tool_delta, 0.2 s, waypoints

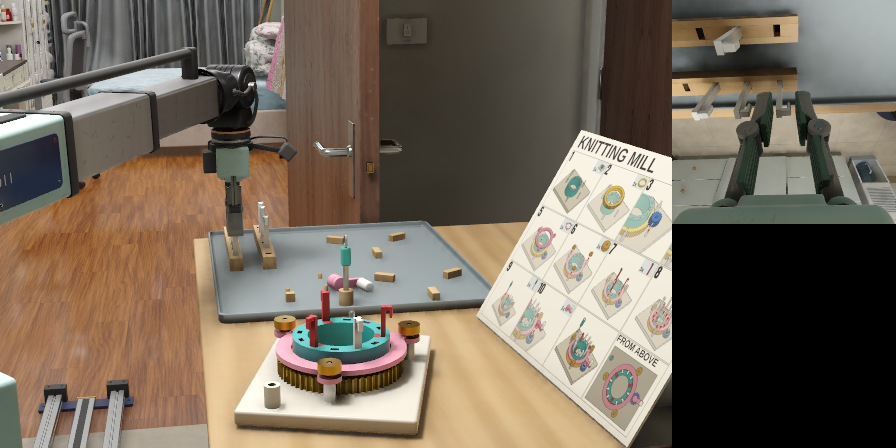R -172 399 1586, 1 100 0, 16 0 -99, 21. Base. Camera 479, 0 24 97, 100 1 0

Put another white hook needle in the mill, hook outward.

R500500499500500500480 B500500500
